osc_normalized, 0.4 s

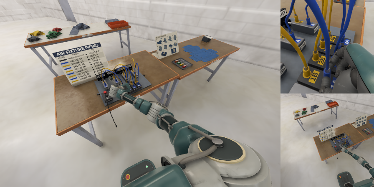R 714 -118 933, 56 9 -83, 20 -98 3, 2, tips 18 34 106, 19 59 109, 7 43 66, -9 40 60, -20 37 56. Base. Head -23 50. Camera 125 -32 1563, 58 -25 -77, -39 -92 0

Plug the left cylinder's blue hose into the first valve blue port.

[-0.003, -0.003, -0.075, 0.002, 0.006, 0.000, 1.00, 0.000, 0.000, 0.000, 0.000, 0.000, 0.000, 0.000, 0.000, 0.000, 0.000, 0.000, 0.000, 0.000, 0.000, 0.000, 0.000, 0.000, 0.000, 0.000, 0.000]
